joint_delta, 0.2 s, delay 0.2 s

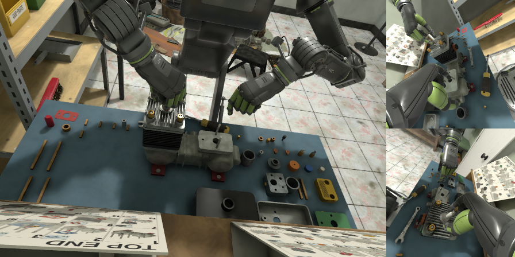R joints 98 54 -105 104 120 -53 -37, 431 -148 235, -13 2 -99, 22 98 -1, 17, tips 15 25 125, 15 69 126, 7 44 74, -10 40 66, -21 39 60. L joints 40 40 -46 124 67 -77 -8, 371 72 182, 0 0 -100, -31 95 0, 39, tips 15 -10 124, 15 -84 125, 7 -43 74, -10 -40 66, -21 -39 60. Torso joints 455. Base. Camera 892 -154 662, -66 13 -74, -1 98 18

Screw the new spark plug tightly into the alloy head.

R448367548310617236141501t500500500i500500500m500500500r500500500l500500500 L502500501502502497502500t500501501i500500500m500500499r500500499l500500500 T498 B500500500
